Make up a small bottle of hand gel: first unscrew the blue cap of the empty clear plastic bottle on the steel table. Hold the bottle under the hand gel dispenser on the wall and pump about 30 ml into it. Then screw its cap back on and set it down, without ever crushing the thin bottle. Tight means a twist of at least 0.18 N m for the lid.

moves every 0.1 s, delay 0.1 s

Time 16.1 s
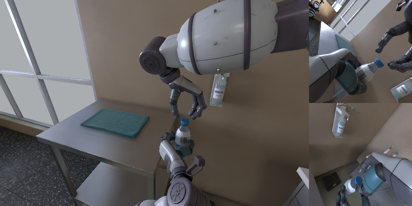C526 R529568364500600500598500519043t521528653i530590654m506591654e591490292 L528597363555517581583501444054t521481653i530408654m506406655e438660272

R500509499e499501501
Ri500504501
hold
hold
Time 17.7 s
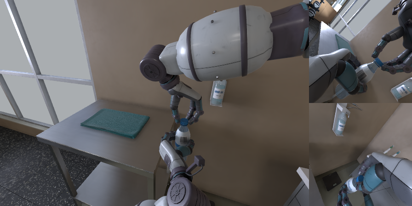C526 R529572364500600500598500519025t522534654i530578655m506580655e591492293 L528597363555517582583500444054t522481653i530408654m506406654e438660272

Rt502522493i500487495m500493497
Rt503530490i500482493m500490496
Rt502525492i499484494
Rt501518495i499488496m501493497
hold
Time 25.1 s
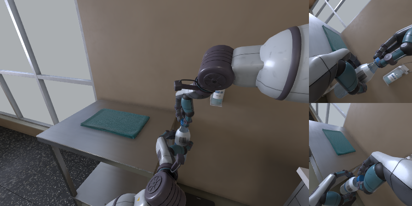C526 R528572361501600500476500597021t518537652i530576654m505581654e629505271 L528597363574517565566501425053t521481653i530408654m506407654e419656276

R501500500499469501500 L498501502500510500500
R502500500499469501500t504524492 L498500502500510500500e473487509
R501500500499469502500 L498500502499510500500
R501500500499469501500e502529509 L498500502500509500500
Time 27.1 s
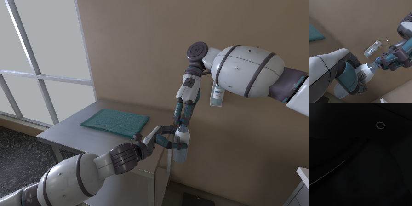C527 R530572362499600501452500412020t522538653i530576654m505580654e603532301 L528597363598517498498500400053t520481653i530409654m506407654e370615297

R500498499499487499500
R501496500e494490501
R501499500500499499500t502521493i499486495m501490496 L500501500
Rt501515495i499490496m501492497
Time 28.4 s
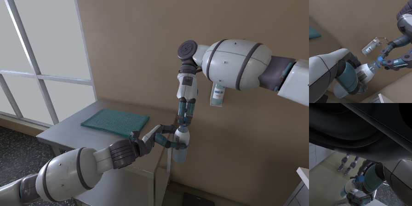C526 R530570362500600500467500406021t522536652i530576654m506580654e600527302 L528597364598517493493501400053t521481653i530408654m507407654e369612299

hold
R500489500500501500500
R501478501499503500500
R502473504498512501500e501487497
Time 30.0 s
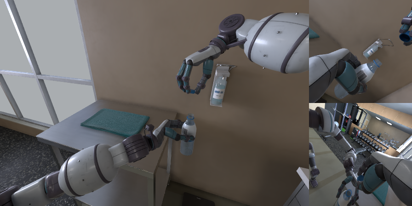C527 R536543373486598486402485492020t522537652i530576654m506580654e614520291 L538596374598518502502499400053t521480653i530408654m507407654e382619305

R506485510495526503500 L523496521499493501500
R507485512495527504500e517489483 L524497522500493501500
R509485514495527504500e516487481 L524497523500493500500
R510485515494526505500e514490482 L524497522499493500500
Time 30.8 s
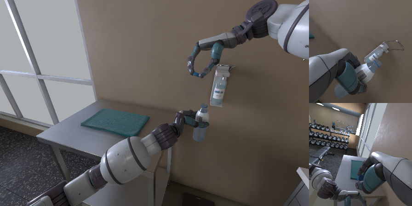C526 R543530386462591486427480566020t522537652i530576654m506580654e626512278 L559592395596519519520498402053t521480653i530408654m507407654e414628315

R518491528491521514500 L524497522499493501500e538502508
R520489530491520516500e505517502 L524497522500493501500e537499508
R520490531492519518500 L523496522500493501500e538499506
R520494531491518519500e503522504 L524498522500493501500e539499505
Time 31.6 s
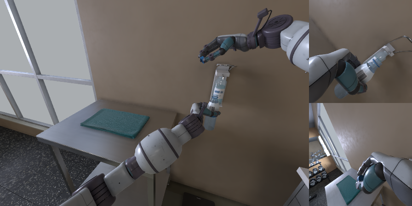C527 R557519412418558497486484598020t522537652i530576654m506580654e628525280 L579589415591521537539496408053t521480653i530408654m507407654e447627321

R518494530492519518500e500517504 L523497521500493501500e537490504
R518496532493516521500e498516504 L524496522500493500500
R517500533494513523500e493523511 L524497523499493500500
R513510533498509523500e488544517 L523498522499494501500
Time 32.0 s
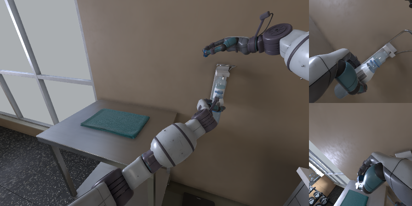C526 R565515426406532513513496599020t522537652i530576654m506580654e627530283 L589588425587521545547496412053t521480653i530408654m507407654e463622324

R511514530502505523500e482555521 L521497520500494501500
R508516523502502519500e481548518 L515499515500495500500
R505510514502501513500e485531512 L510499509500497500500
R501505505t501521494i499487496m501490496e492517505 L504498503
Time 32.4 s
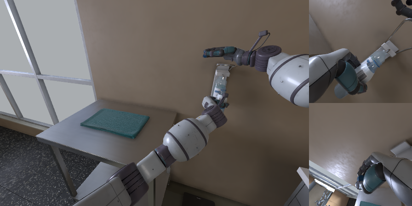C527 R569518437402503519519501598020t522537652i530576654m506580654e619548290 L597587433583522551553496415053t521480653i530408654m507407654e476616324

Rt501523493i499486495m501489496e497507502 L500498500500499500500
R499500499501500501500t500517495i499490496m501491496
Rt501516496i499491497m501492497
hold
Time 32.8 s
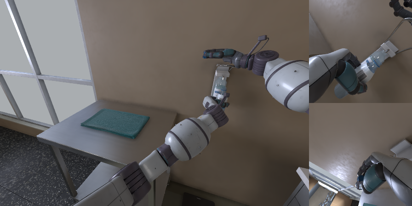C526 R570519439402500519519500598020t522537653i530575653m506580654e618553293 L598586434582522552554496416053t521480653i530408654m507407654e479615325

Rt501517495
hold
hold
R499500499
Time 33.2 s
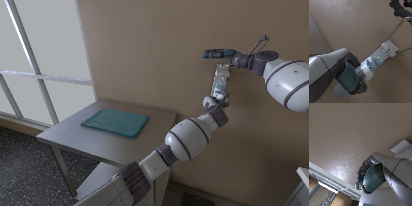C526 R570519439402500519519500598021t522536653i530576654m506580654e617554293 L598587434582522552554496416053t521480653i530408654m507407654e479615325

R499501500
hold
hold
hold
R499500499 L500498504
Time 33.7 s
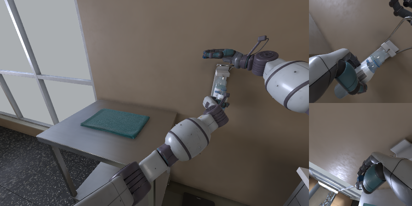C527 R569519439402500519519500598021t522536653i530576654m506580654e617554292 L598587434582522552554496416053t521480653i530408654m507407654e479615325

R498501499 L500497508
R496502499 L501495513
R495502498 L501493516
R495502497 L501490516
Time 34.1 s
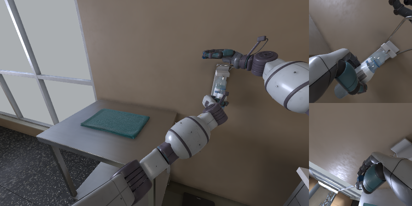C526 R568520438402500519519500598021t522536653i530576654m506580654e618554292 L598586437582522552554496416053t521480653i530408654m507407654e480613326

R496502497 L501490513
R497501498 L501490507
R497500499 L500493503
L500497501
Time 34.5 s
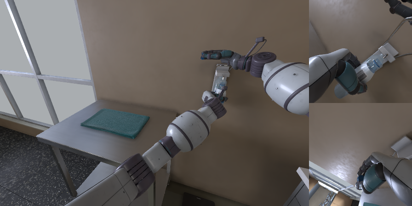C526 R566520437402500519519500598021t522536653i530576654m506580654e619555291 L599581443582522552554496416053t521480653i530408654m507407654e482608328

hold
hold
hold
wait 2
R501500501
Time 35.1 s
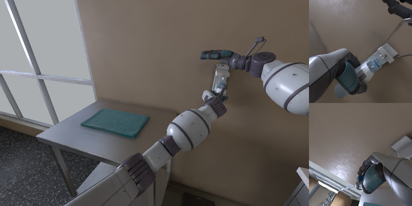C526 R566520437402500519519500598021t522536653i530576654m506580654e619555291 L599580443582522552554496416053t521480653i530408654m507407654e483608328

hold
Lm499505499
hold
hold
R499510498 L498499499
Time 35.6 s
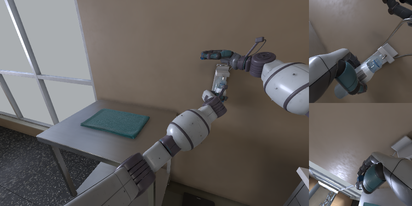C526 R566520437402500519519500598021t522536653i530576654m506580654e619555291 L599581443582522552554496416053t521480653i530408654m506407654e483608328

R498521497t502517495e506510494 L498498498
R499526498t502518495i499490497e505513495 L499499498
R500522499t502517495i499491497
R500521500t502518495i499490497
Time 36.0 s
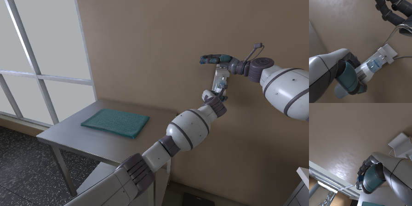C526 R566527436402500519519500598021t522536653i530576654m506580654e621558290 L598580442582522552554496416053t521480653i530408654m505407654e482608329

R501516501t502521493i499488495m501491496
R501511501t503524492i499486495m501490496
R500508501t503525492i499485495m501489496
Ri499486495
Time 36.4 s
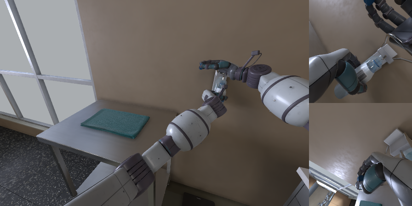C526 R566534436402501520520500598020t522537653i530576653m506580654e621563289 L598580442582522552554496416053t521480653i530408654m505407654e482608329

hold
hold
R501501501
hold
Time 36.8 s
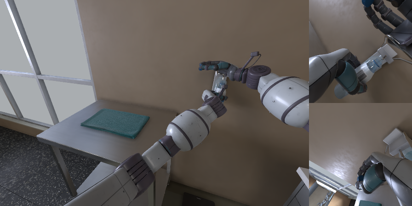C526 R566535436402501520520500598020t522537653i530575653m506579654e621563289 L598580442582522552554496416053t521480653i530408654m505407654e482608329

R501496501
R501489501
R500482501
R500479500 Lt500482497i500512498
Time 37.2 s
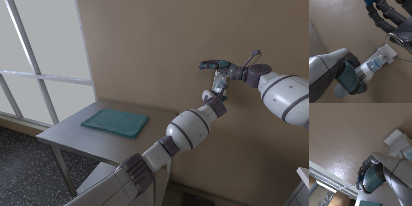C526 R566532436402501520520500598020t522537653i530575653m506579654e621562289 L598580442582522552554496416053t521480653i530408654m505407654e482608328

R500479500500500501500
R500483500t502522493i499488496m501490496
R500489500t501516495i499492497m501492497
R500494500
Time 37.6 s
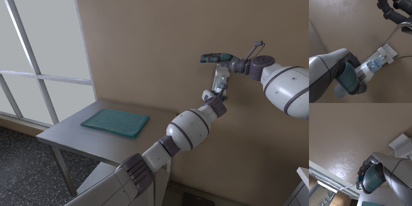C526 R566524436402501519519500598020t522537653i530575654m506579654e620557290 L598580442582522552554496416053t521480653i530408654m505406654e482608328

R500501500e502499499
R500511500e502505498
R500519500e501511498
R500522500t501518495i500490497
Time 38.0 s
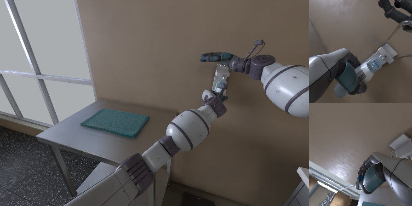C526 R566524436402500519519500598021t522536653i529576653m506579654e620557290 L598580442582522552554496416053t520480653i530408654m505406654e482608328

R500522501
R501519501t501521493i500488496m500491496
R501514501t502524492i499487495m500490496
R501510500t502525492i499486495m500489496
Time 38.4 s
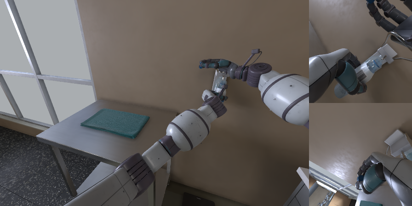C526 R566533436402501520520500598021t522536653i530576653m506580654e621562289 L598580442582522552554496416053t520480653i530408654m505406654e482608328

hold
R501503501
hold
hold
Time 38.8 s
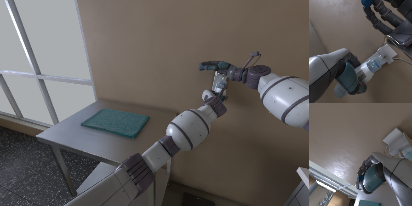C526 R566535436402502520520500598020t522537652i530575653m505579654e621563289 L598580442582522552554496416053t520480653i530408654m505406654e482608329

hold
hold
hold
hold
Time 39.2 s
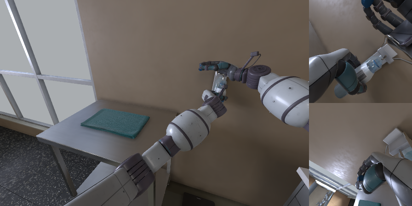C526 R566535436402502520520500598020t522537652i530575653m505579654e621563289 L598580442582522552554496416053t520480653i530408654m505406654e482608329

hold
hold
R501497501
R501488501 Lt502482497m501506499
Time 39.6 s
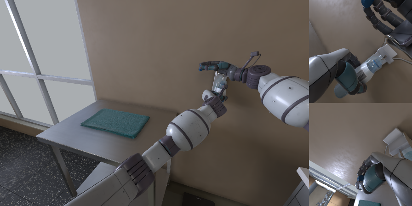C526 R566535436402502520520500598020t522537652i530575653m505579654e621563289 L598580442582522552554496416053t520480653i530408654m505406654e482608329

R501480501
R501477500e500487502
R500479500
R500484500t500522493i499488496
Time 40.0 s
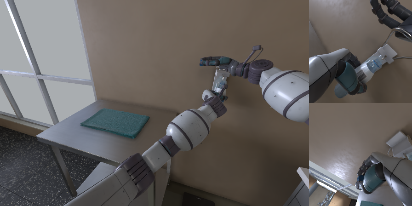C527 R566528436402501519519500598020t522537652i530575653m505579654e620558290 L598580442582522552554496416053t521480653i530408654m506406654e482608328

R500491500t500517495i499491497m502491496
R500494500t500516496i499492498
R500501500m501491497
R500511500m501492497
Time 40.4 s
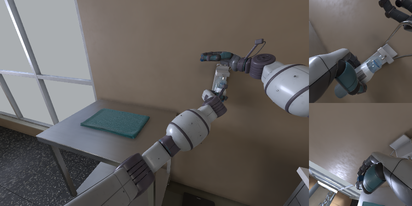C526 R566522436402500519519500598021t522537653i530576653m506580654e620556290 L598580442582522552554496416053t521480653i530408654m506406654e482608328

R500519500
R500522500t501518495i499490497m501491497
R500522501
R501518501t501521493i499489496m500490496
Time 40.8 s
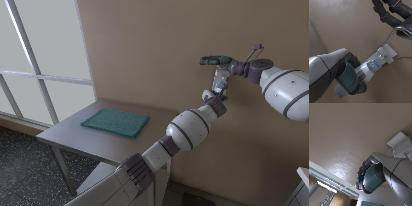C526 R566529436402501520520500598021t522536653i530576654m506580654e621560290 L598579442582522552554496416053t521480653i530408654m506406654e482608329

R501513500t502524492i499487495m501489496e500507499
R501510500t502525491m501489495e500504499
R501506501t502525492i499487495
hold
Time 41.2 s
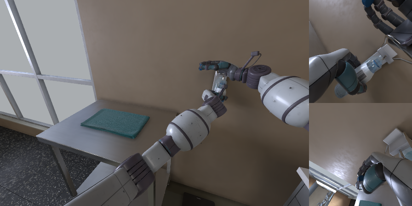C526 R566535436402501520520500598020t522537653i530575653m506580654e621563289 L598580442582522552554496416053t521480653i530408654m506406654e482608329

R501503501
hold
hold
Lt503482498
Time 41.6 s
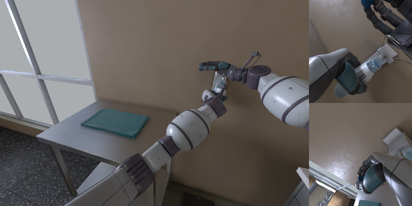C526 R566535436402502520520500598020t522537653i530575653m506580654e621562289 L598580442582522552554496416053t521480653i530408654m506406654e482608329

hold
hold
hold
hold
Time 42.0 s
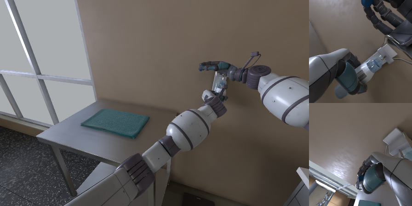C526 R566535436402502520520500598020t522537653i530575653m506580654e621562289 L598580442582522552554496416053t522480653i530408654m506407654e482608329

R501497501
R501488501
R501480501
R501477500
